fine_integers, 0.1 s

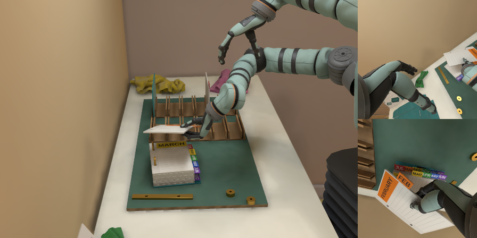R 595 -296 155, 80 -58 -18, 3 34 -94, 0, tips 12 35 104, 19 45 105, 5 45 106. L 484 -98 444, 0 0 -100, -100 0 0, 81, tips 13 10 103, 18 -89 104, 3 -90 105. Base. Camera 875 928 800, -19 -88 -44, -97 23 -3
59473,-29620,15501,-6219,18674,-13286,0,1242,3475,10418,1932,4522,10507,547,4467,10584,48396,-9818,44439,-22214,22214,45,8060,1271,1029,10332,1784,-8901,10427,343,-8950,10525,0,0,0

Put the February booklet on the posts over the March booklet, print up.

59801,-29081,14664,-7950,17530,-13534,0,1579,7073,8121,1565,2688,9545,354,2440,9270,48411,-9826,44430,-22212,22219,41,8060,1271,1029,10332,1784,-8901,10427,343,-8950,10525,0,0,0
